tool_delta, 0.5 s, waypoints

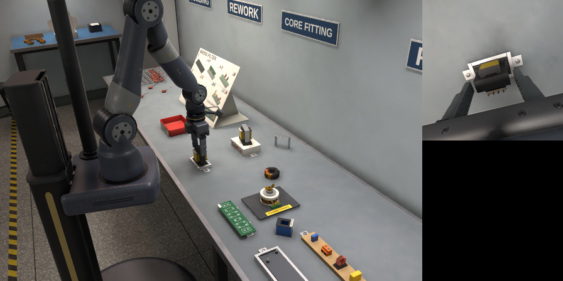R -84 698 1261, 0 100 0, 42 0 -91, 69. Base. Camera 771, -3 47 88, 100 6 0

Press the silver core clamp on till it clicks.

R569509445500501485508 B500500500
